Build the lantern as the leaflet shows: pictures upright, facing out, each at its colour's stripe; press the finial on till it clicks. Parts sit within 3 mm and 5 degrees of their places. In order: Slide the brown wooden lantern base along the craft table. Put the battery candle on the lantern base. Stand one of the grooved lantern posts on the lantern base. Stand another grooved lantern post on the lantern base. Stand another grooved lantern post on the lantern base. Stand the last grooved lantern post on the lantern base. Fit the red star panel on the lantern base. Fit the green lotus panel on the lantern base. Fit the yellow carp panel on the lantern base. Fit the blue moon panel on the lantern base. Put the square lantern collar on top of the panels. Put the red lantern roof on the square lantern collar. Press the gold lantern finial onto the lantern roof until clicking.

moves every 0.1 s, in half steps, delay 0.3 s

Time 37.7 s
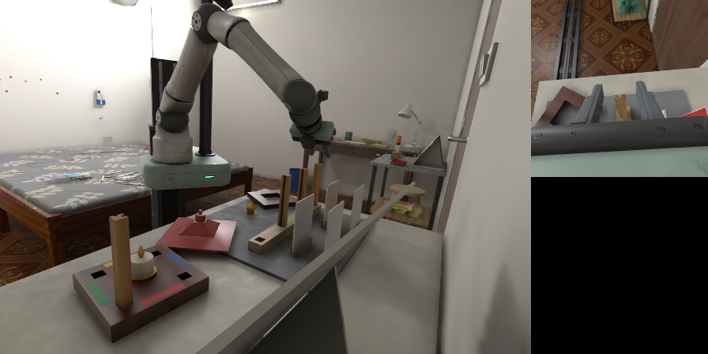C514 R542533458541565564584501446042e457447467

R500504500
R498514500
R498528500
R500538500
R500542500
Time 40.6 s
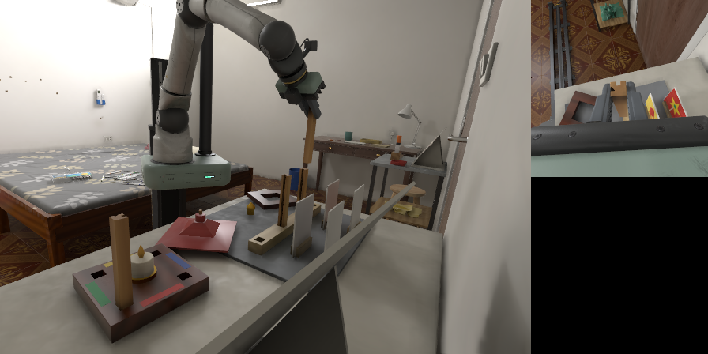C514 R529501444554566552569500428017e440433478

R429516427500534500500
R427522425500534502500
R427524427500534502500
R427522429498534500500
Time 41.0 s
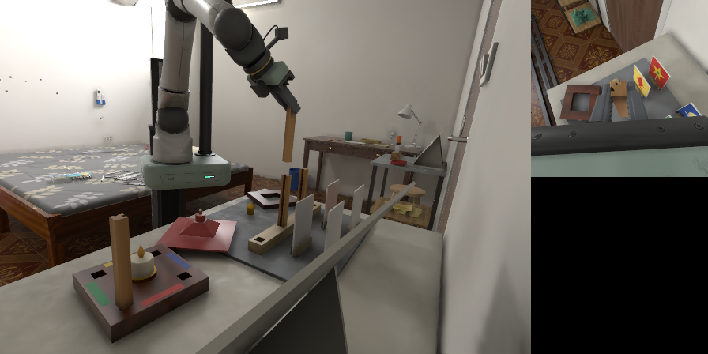C514 R513502428567565537548501412017e432430480

R427524427498534500500
R427524427500534500500
R425524425500536502500
R425524427500536502500
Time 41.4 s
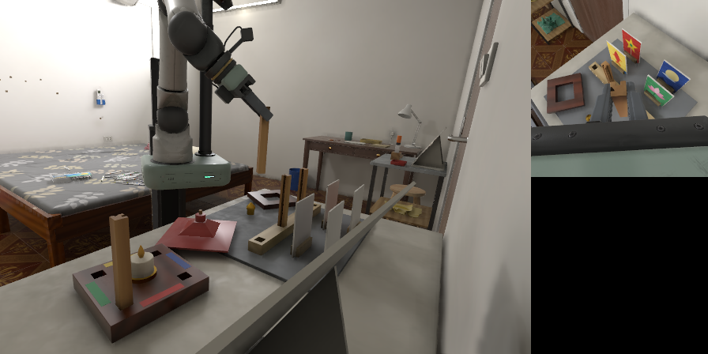C514 R496507412573565518523500403017e427429479

R425522427500534500500
R425524425500534500500
R423524425498534500500
R423524427498534500500
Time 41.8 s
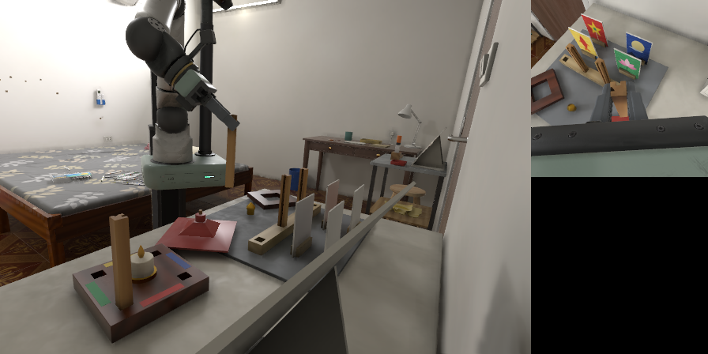C514 R480512396575566498497501400017e423430476

R423522427500536500500
R423524427500536502500
R423524429500534502500
R423524427500534500500
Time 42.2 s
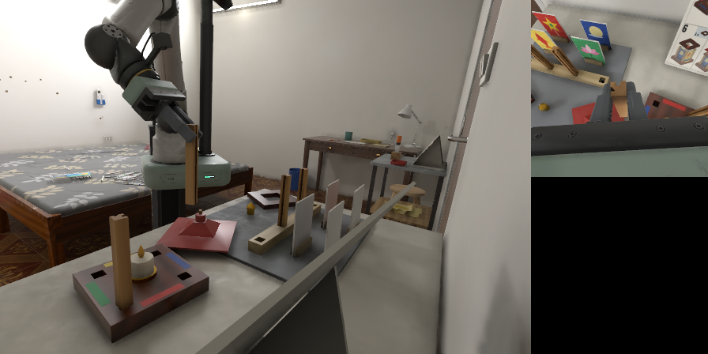C514 R462517380572566478471501404017e420433470

R423524427498534500500
R423530431498534500500
R437546443500528500500
R454562457500522500500
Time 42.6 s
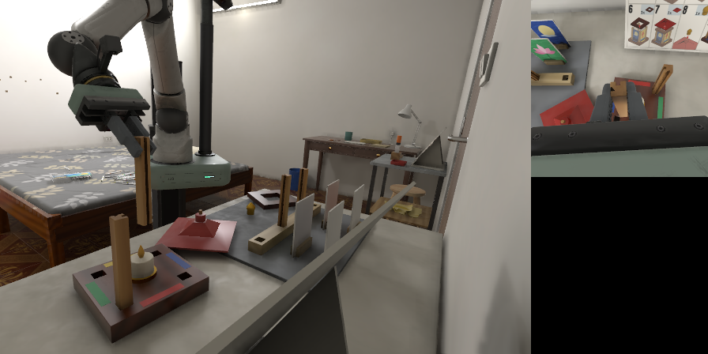C514 R445523364564566461447500415017e418437463

R476560478
R492546494
R500526500
R500508500500502502500
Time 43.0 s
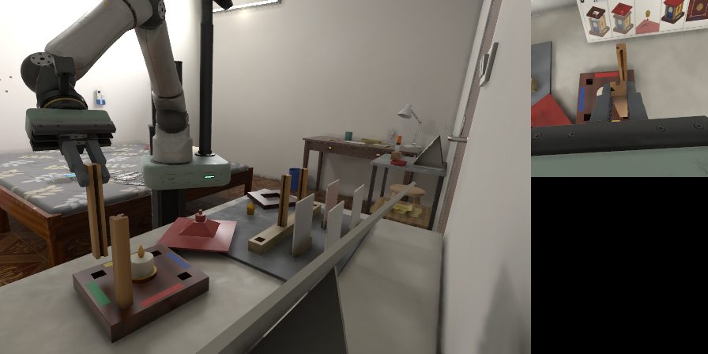C514 R435535354557566451434501425017e415443455

hold
R500498502500500500500
R500502500
R502502500
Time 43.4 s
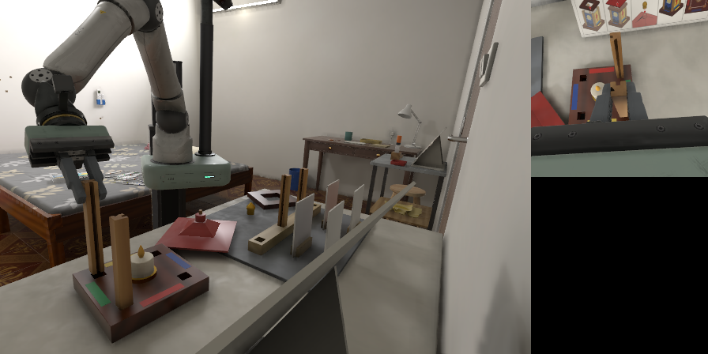C514 R434538354556566450434500425017e415444454

R504504500
R502506500
R500510500
R500514500
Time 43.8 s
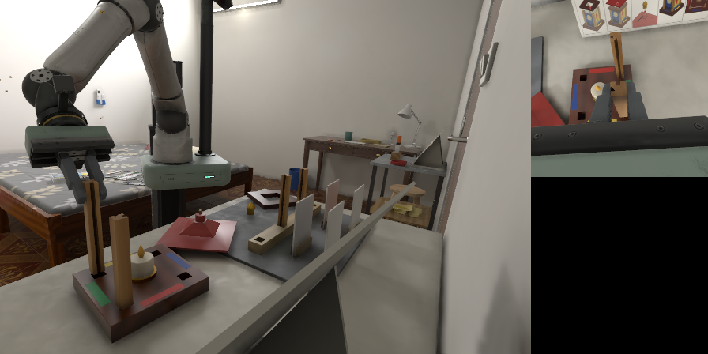C514 R435538354556566450434500425017e415444454

R500518500
R500524500
R500526500
R500516500
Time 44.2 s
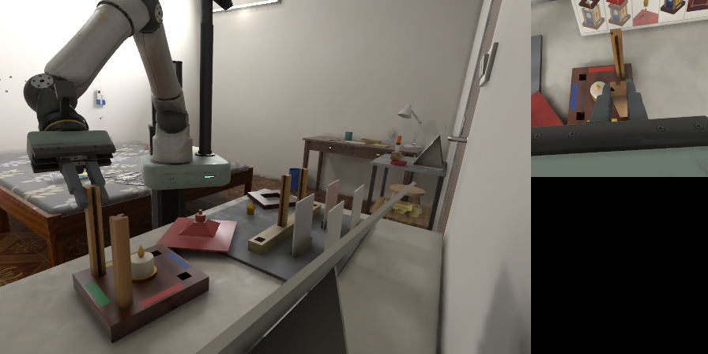C514 R435541354556566450434500425017e415445452

hold
hold
R500502500500500500519
hold
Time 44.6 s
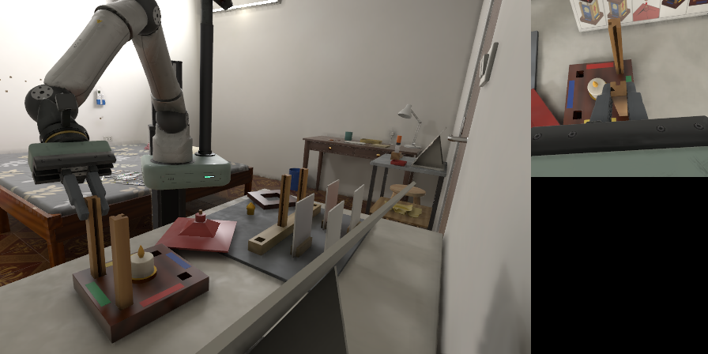C514 R435545354556566450434500425017e415447451

hold
hold
R500488500
R500466500
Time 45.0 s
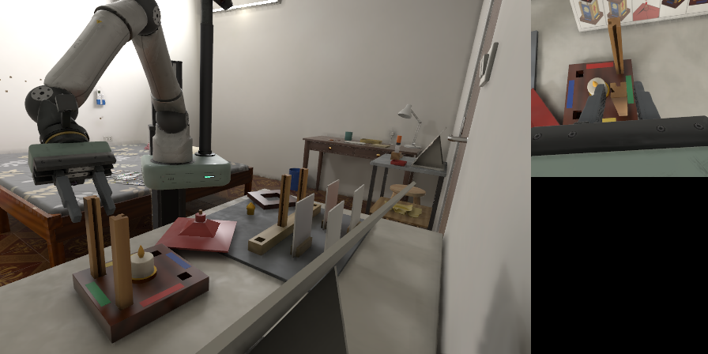C514 R435545354556566450434500425036e415447451

R504446502
R508434506
R524442516500498500500
R548464535
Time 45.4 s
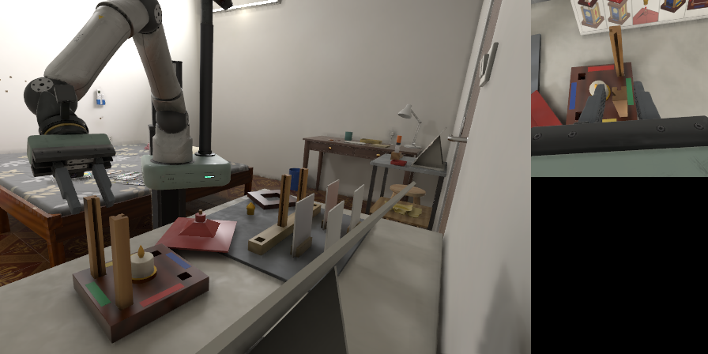C514 R435538354556566450434500425036e415444454

R567486549500496500500
R577494557500496500500
R579498559500496500506
R583498561500494500500
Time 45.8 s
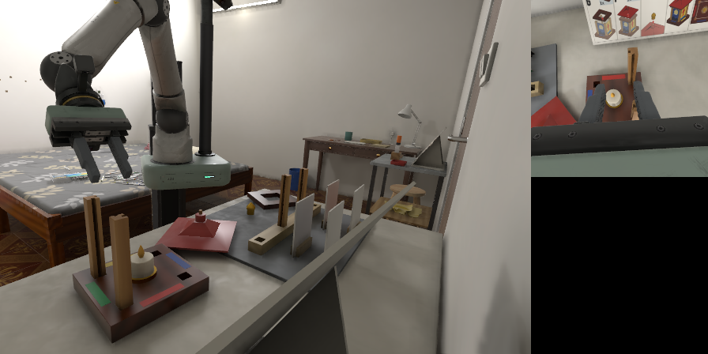C514 R445529361557566451435500424036e419437462

R581498561
R583500561502496500500
R583500561502494500500
R581500559500494500500
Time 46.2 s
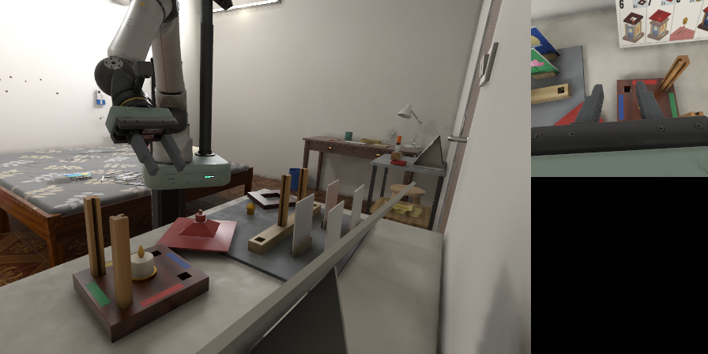C514 R463529374559566453437500422042e423432471

R581498559500496500500
R581498561500496500500
R581498561500496500500
R581498561500496500500
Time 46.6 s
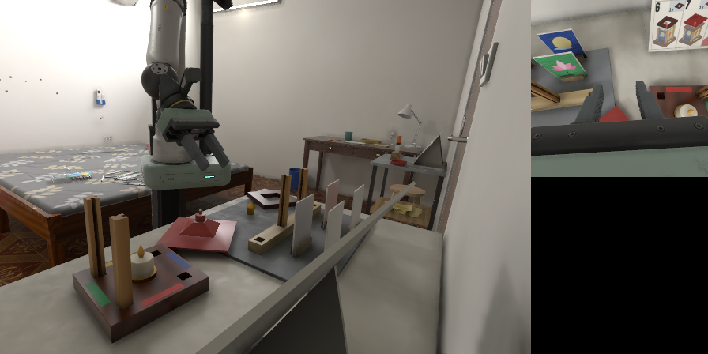C514 R481529387560566455440500420042e427429478

R583498559500494500500
R581498561
R577502557500496500500
R571504553500496500500
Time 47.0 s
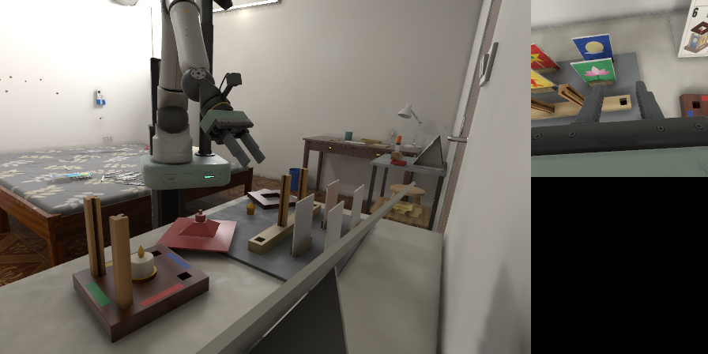C514 R499528401562566457443500418042e430428484

R554514539
R530526522500498500500
R510526508
R502512502
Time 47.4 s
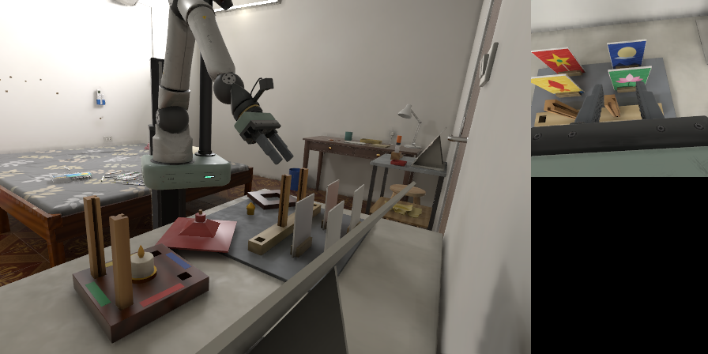C514 R515529412563566459445500416042e436428486

hold
hold
R500514500
R500530500
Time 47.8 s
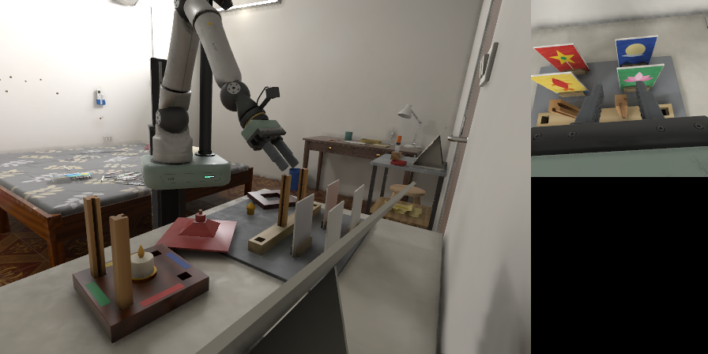C514 R516533413563566459445500416042e439429486

R500540500
R500540500
R500536500
R498528500
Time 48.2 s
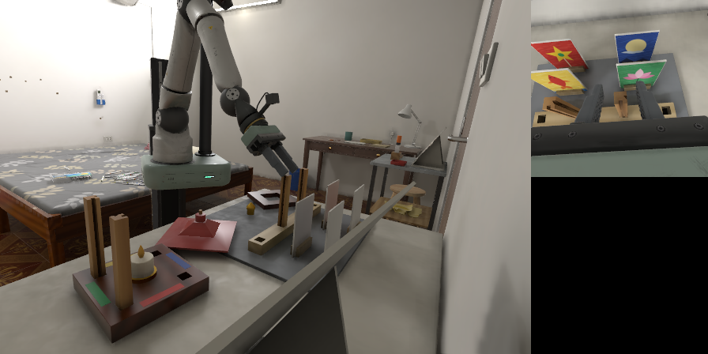C514 R516538413563566459446500416042e443431484

R498514500
hold
hold
R500500500500500500460
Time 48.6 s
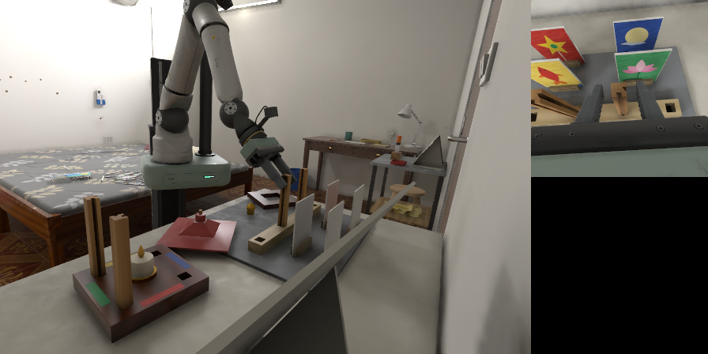C514 R516544413563566459446500416042e447434482

R500500500500500500460
R500500500500500500465
hold
R502496500
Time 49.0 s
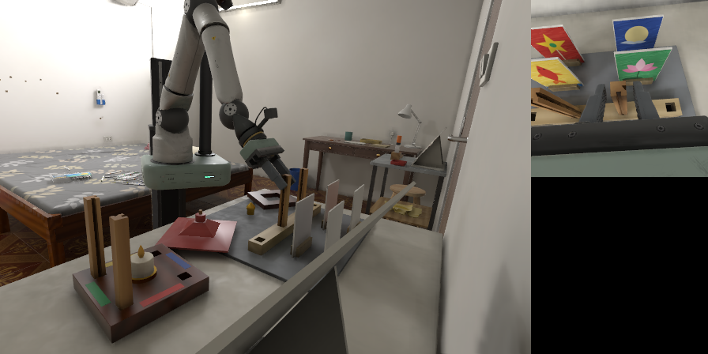C514 R516545413563566459446500416017e447434482

R502480500
R500462500
R496448496
R490444490
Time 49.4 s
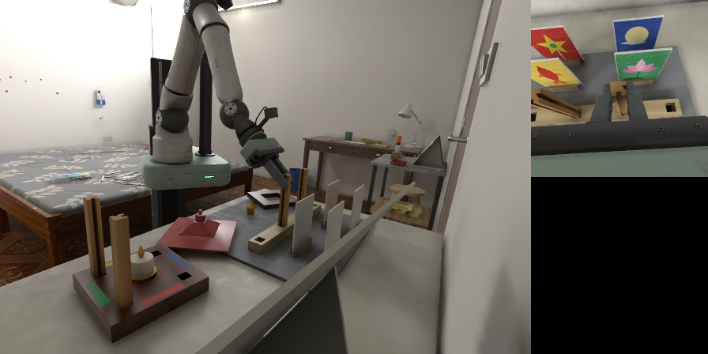C514 R516543413563566459446500416017e446433482

R474456470500502500500
R459476448500504500500
R447492431502506500500
R441498423500506500500
